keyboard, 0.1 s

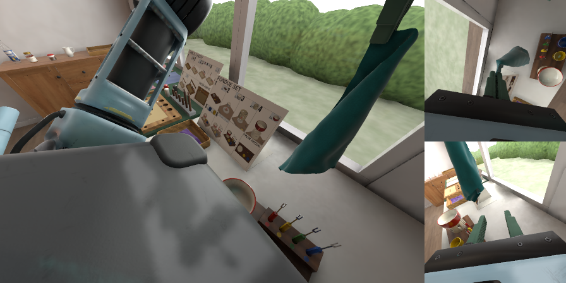R 410 283 30, -20 34 92, 98 3 20, 40. L 265 38 273, 39 91 17, -73 41 -55, 2. Base. Head 54 46. Camera 550, 0 72 70, 100 0 0

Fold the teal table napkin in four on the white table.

R> a1 f1 w7 i3 q1 L> d10 s4 x2
